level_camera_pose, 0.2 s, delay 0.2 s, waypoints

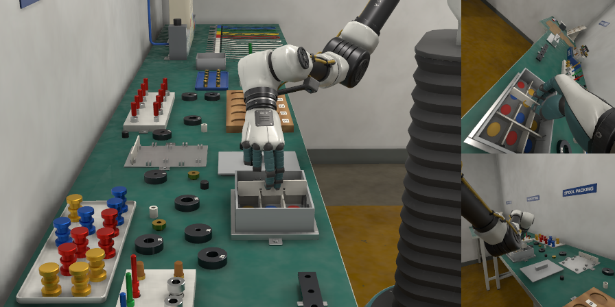R 76 479 1137, 1 100 -8, 3 -8 -100, 0, tips 15 39 124, 24 53 125, 7 52 125, -10 43 56, -22 42 51. Base. Camera 551, 0 35 94, 100 0 0
R519620534501600492503492400000t500500500i500500500m500500500r500500500l500500500 B500500500

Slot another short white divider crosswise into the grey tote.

R519622534501600492503492400000t501511496i499496498m499494497r500499500
